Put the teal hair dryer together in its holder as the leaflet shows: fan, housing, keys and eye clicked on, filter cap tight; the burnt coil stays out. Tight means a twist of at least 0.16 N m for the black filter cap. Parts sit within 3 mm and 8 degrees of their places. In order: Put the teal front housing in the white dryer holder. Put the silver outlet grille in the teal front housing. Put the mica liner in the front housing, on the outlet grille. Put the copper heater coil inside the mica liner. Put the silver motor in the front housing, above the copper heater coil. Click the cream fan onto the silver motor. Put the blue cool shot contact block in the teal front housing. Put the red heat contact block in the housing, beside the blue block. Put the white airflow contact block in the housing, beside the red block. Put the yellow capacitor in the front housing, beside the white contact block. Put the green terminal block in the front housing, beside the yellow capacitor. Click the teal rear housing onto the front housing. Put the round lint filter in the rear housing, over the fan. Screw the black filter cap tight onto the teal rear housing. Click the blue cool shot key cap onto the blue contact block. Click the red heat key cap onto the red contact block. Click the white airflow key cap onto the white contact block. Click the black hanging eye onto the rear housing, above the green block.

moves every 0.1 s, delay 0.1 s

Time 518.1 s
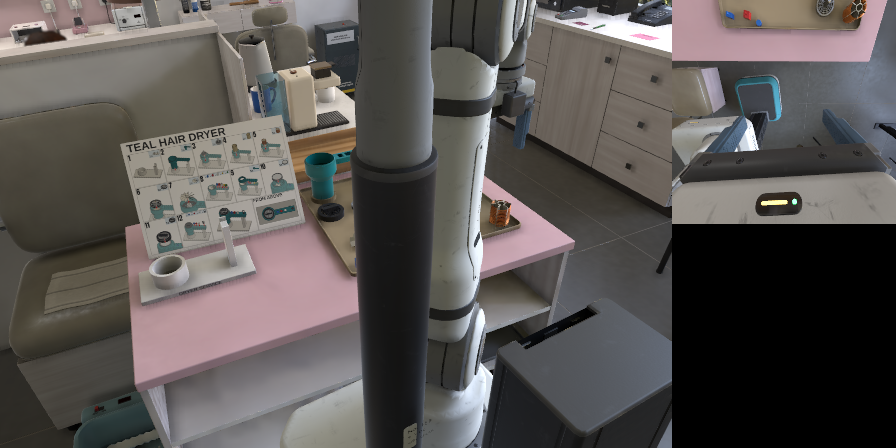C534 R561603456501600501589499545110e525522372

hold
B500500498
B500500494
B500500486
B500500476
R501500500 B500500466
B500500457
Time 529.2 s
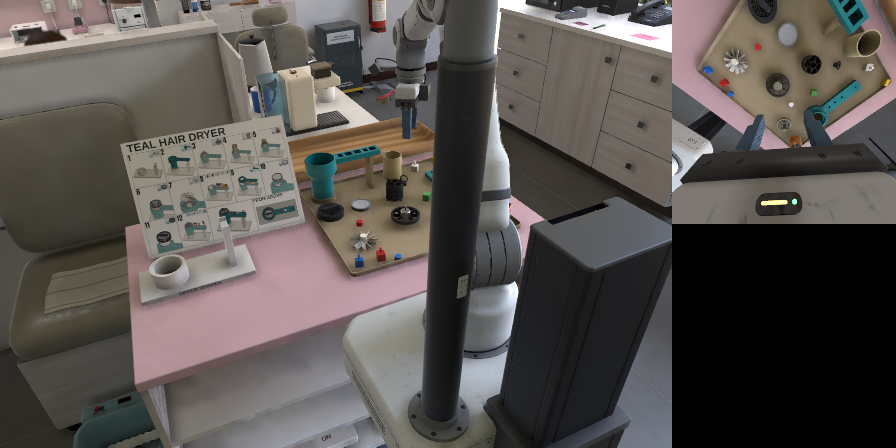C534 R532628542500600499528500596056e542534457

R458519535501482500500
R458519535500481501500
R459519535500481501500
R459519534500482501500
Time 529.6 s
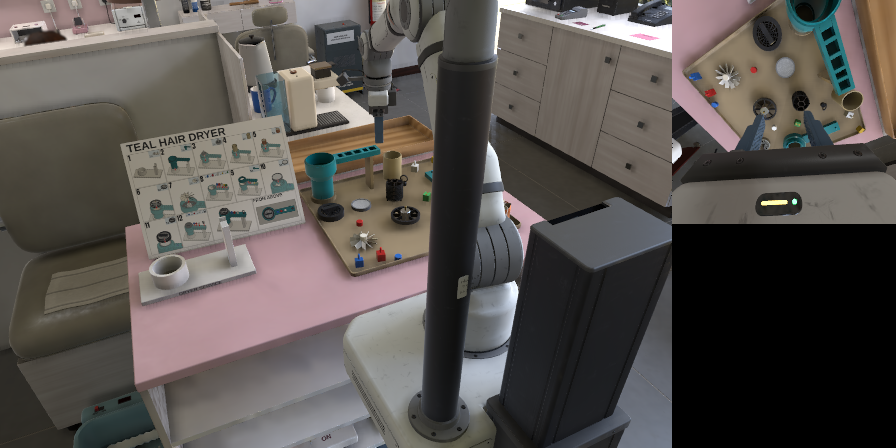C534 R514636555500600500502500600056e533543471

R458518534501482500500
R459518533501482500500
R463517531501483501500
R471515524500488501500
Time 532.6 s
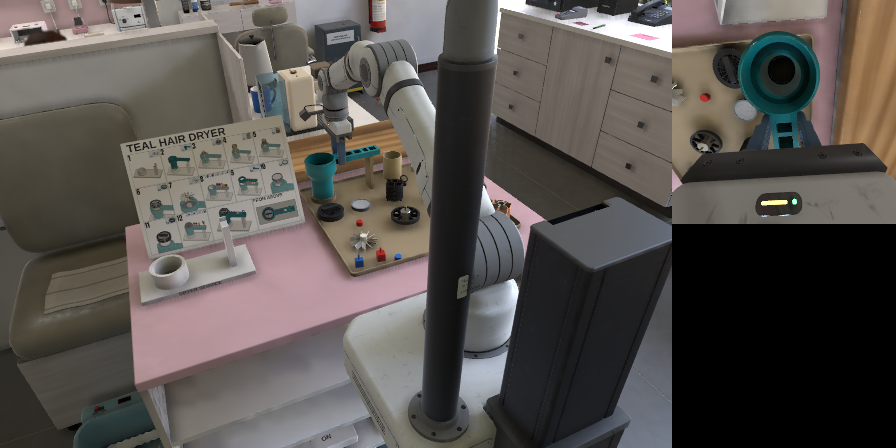C534 R489662576500600501465500594035e518573493

R500491500
R500480500
R500463500
R500451499
R500444500
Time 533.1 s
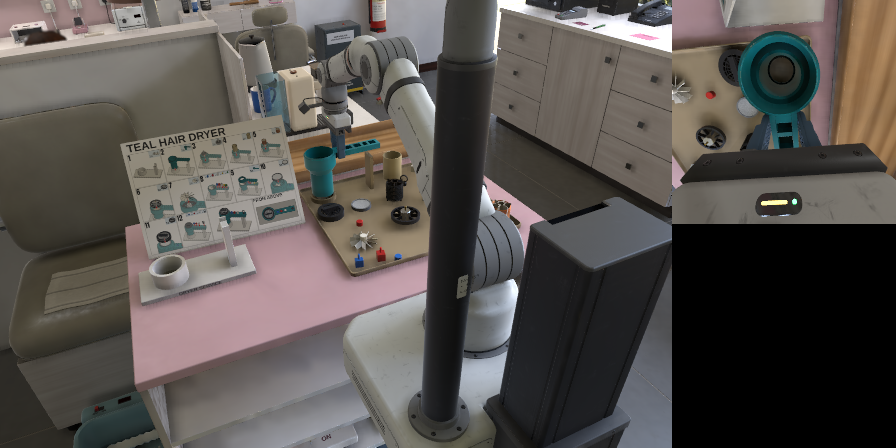C534 R489655576500600500465500594035e518570492

R500443500
R499443499
R496444496
R488449487
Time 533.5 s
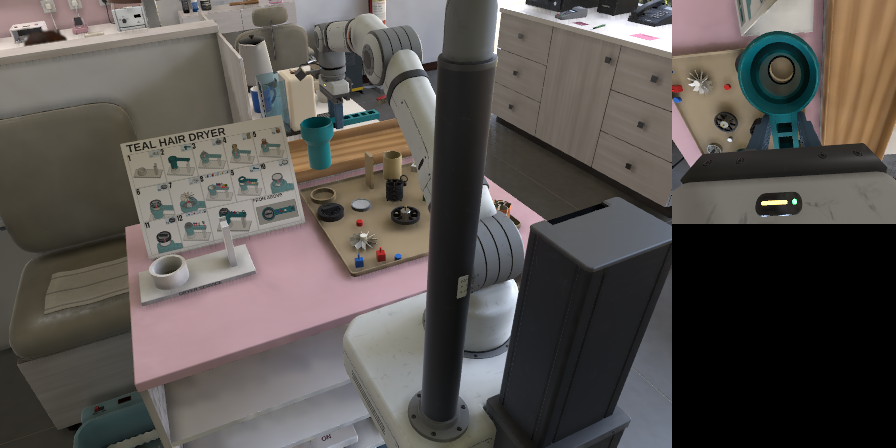C534 R489629576500600500465500594035e519564488

R480457477500499500500
R472467467
R467478461
R464489459
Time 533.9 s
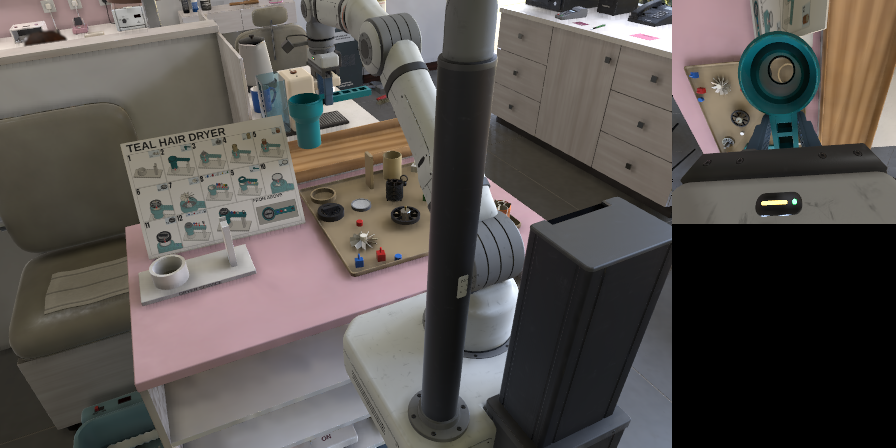C534 R482614568500600501464500593035e517557481

R463496458
R463501457
R463503457
R463506458
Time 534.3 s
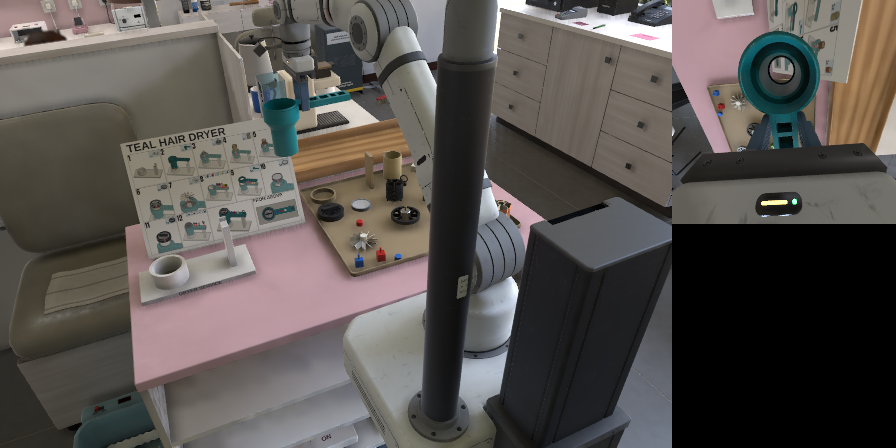C534 R467611550500600501464500593035e513548469

R463508458
R463509458
R463510458
R463510458
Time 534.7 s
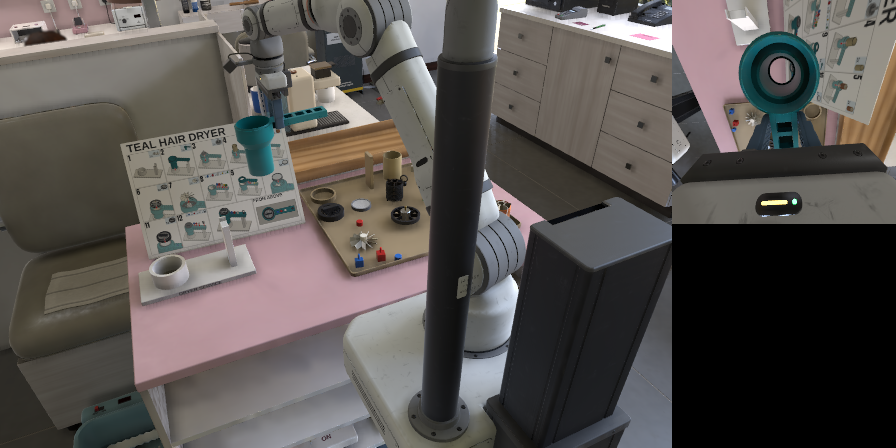C534 R451615530500600501464500593035e508542457

R464510458499499500500
R464509458
R464509458
R463509458
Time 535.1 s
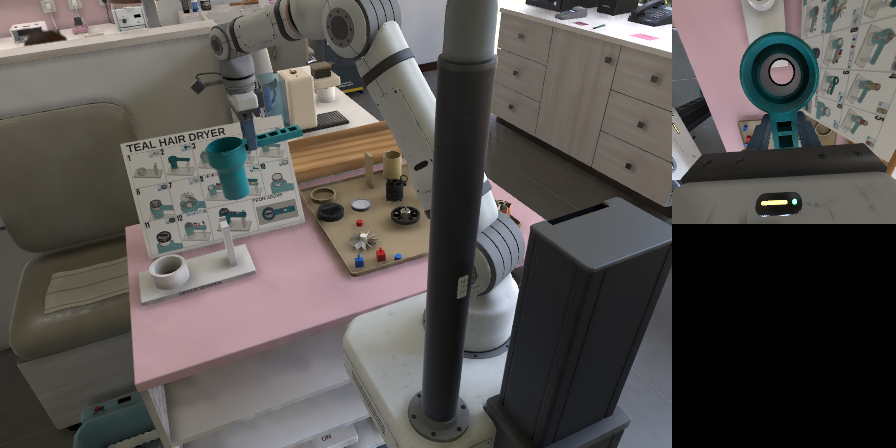C534 R438619514500600500464500593035e504541452

R464510458
R464513459
R465516460
R467522462
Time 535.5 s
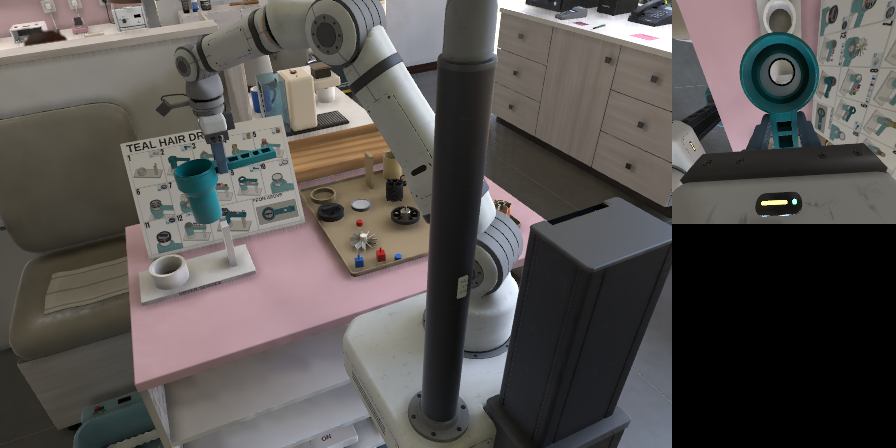C534 R422625494500600500464500593035e495543444

R470528466
R478531475
R487530484
R494522493
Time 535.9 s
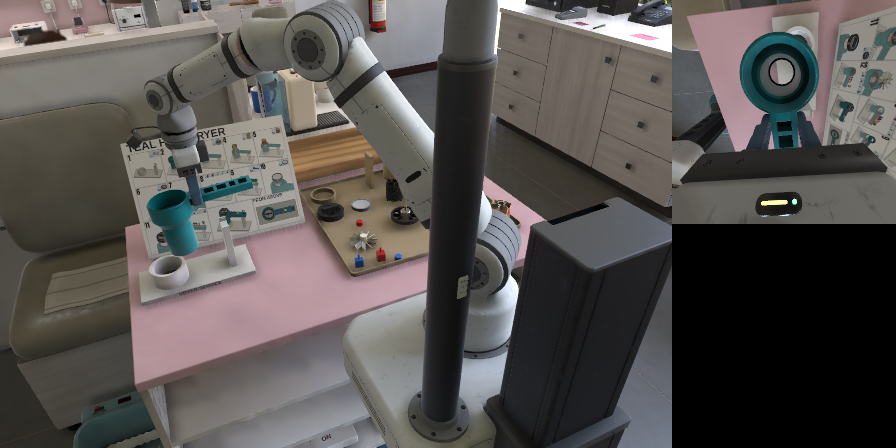C534 R411636481500600500464500593035e488547441

R499514497
R500509500
R500507500
R500504500
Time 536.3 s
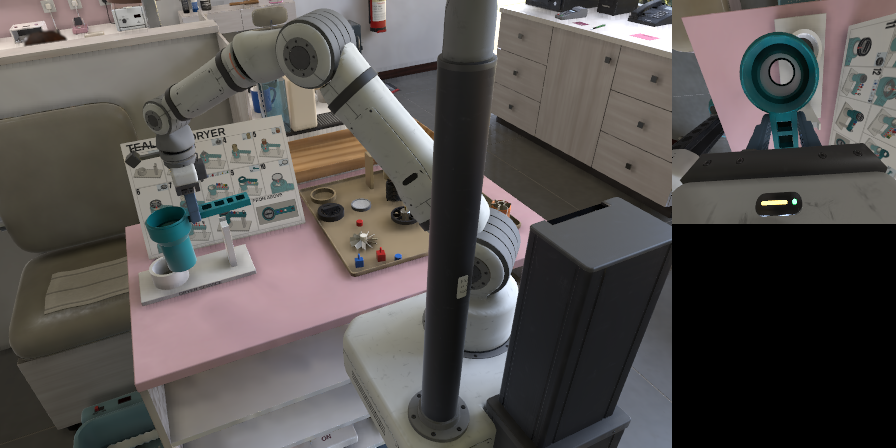C534 R411643480500600499464501593035e487548442

hold
hold
hold
hold
R494500505
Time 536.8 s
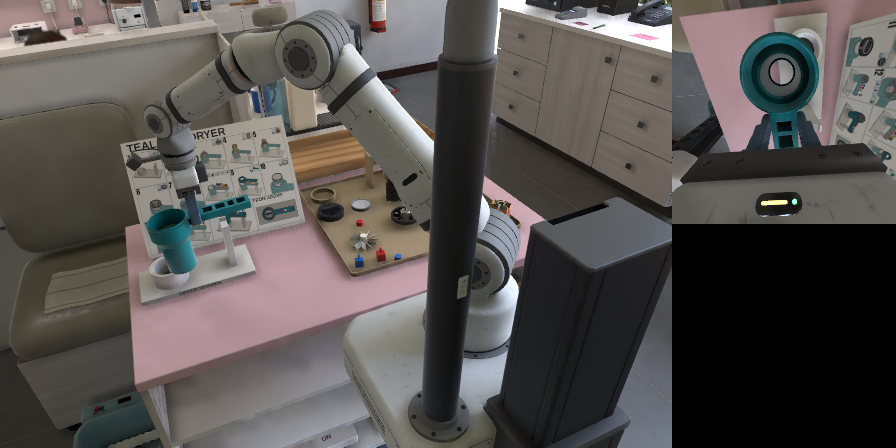C534 R411643480500600499464500593035e487548442

R487501510500500501500
R478504517
R474504520500500502500
R478505517
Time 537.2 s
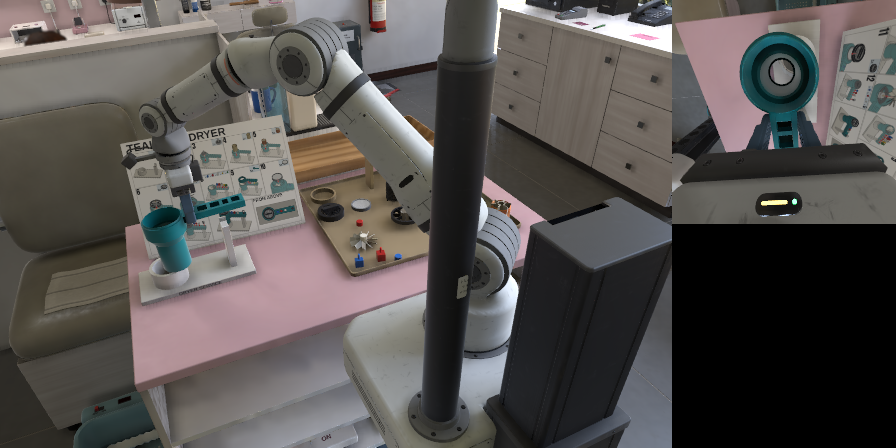C534 R406644483499600499463500593035e483552444

R485506512
R492509506500500501500
R497512502
R500514500
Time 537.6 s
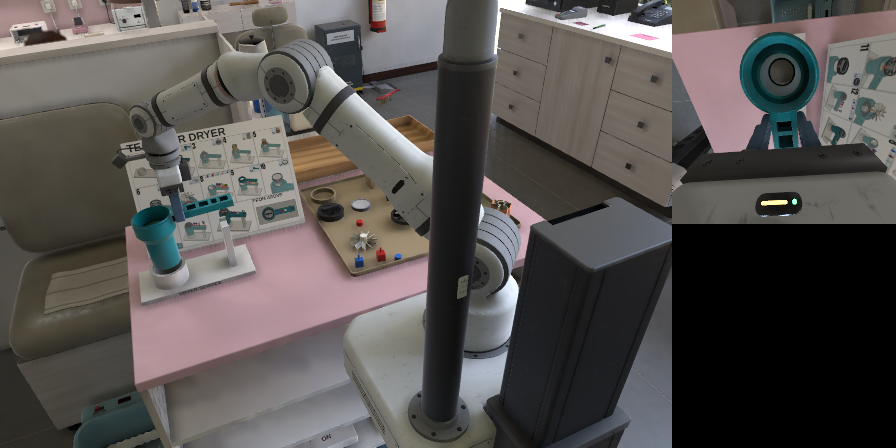C534 R398647489498600499464500593035e477560448

R501515499
R501518499
R500521500
R500518500
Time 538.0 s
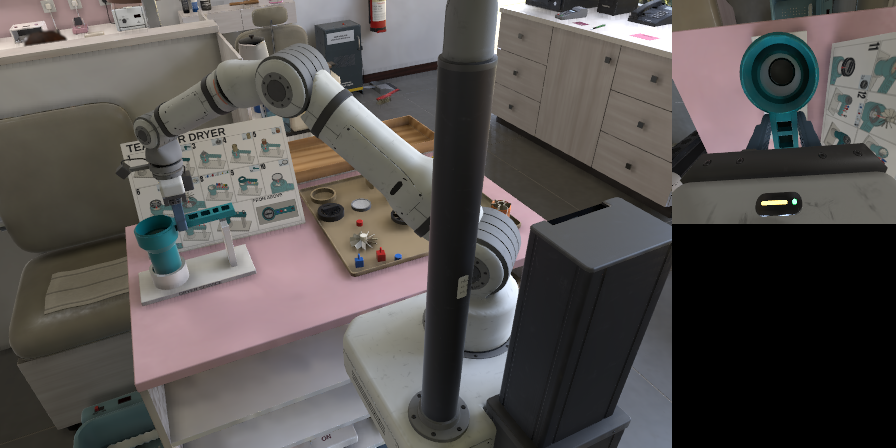C534 R398654489498600499464500593035e476562449

R500512500
R500505500
hold
hold
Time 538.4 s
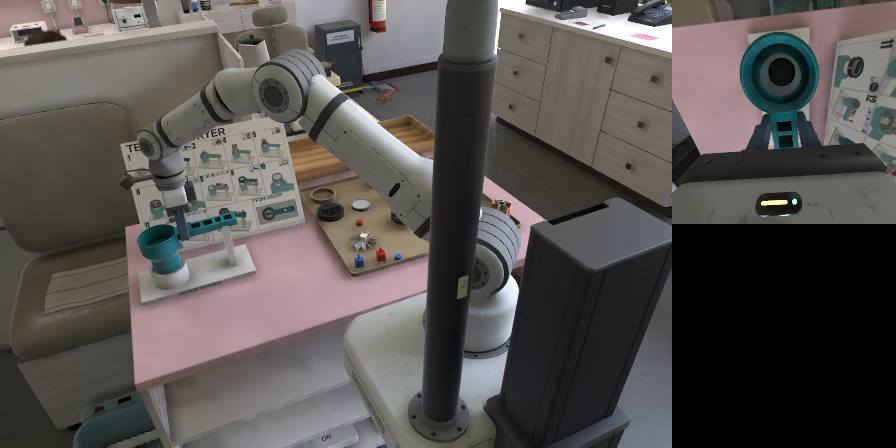C534 R398659489498600499464500593035e475564449

hold
R500500500500500500500
hold
hold
hold
R500500500500500500515
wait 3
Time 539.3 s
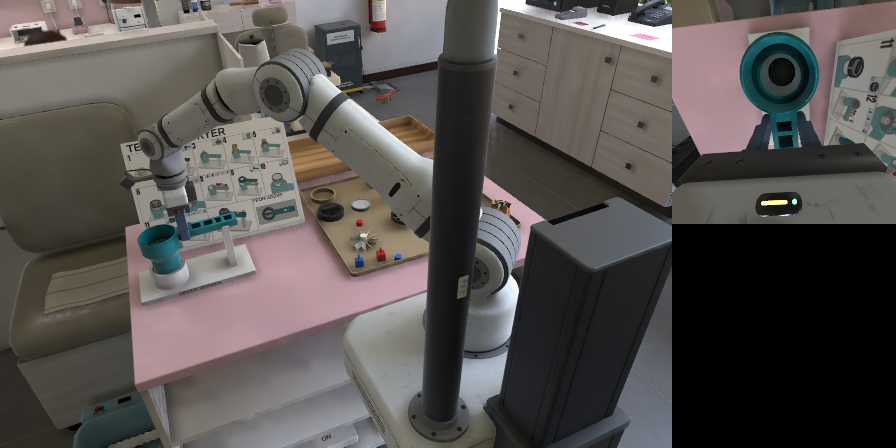C534 R398659489497600499464500593037e475563449

hold
hold
R500496500
R500489500
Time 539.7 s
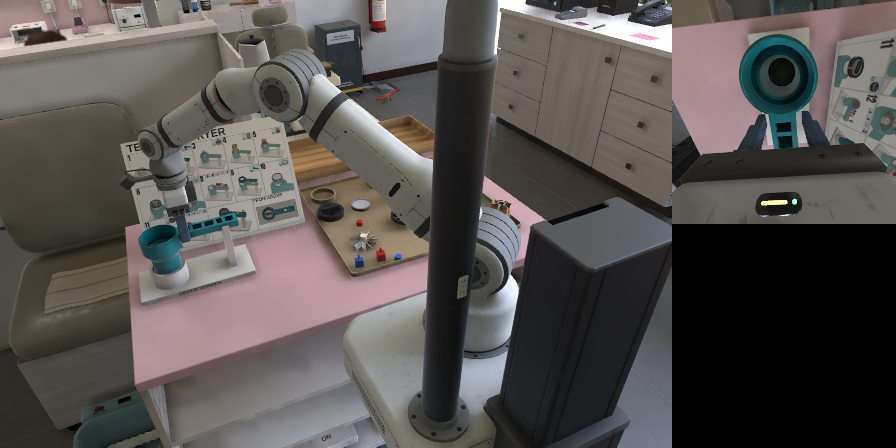C534 R398659489497600499464500593050e475564449

R504479501
R516470502500504500500
R531471505500507500500
R546483507500510500500
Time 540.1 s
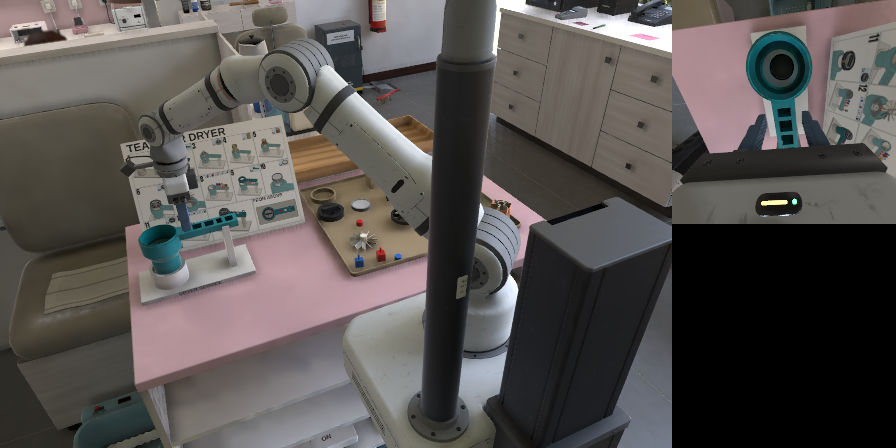C534 R404649490497600499468500595050e481556448

R554498509500511499500
R557506509500511499500
R556507509500511499480
R557506509500511499500
